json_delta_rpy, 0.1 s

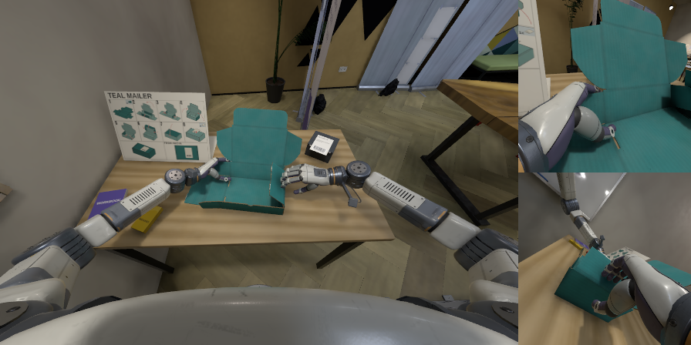R 471 -115 865, 6 62 -78, 8 78 62, 51, tips 15 13 124, 21 80 125, 4 80 125, -12 81 121, -27 83 109. L 590 128 804, 5 -78 -63, -95 16 -27, 52, tips 15 -19 124, 21 -90 126, 4 -84 125, -13 -105 122, -28 -101 104. Base. Head 0 52. Camera 124 0 1400, 62 0 -79, 0 -100 0

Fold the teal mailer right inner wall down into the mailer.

{"left": {"position": {"x": -0.5, "y": 0.5, "z": -0.4}, "grip": 0.49, "little": {"little_x": 0.0, "little_y": 1.3, "little_z": 0.7}}}
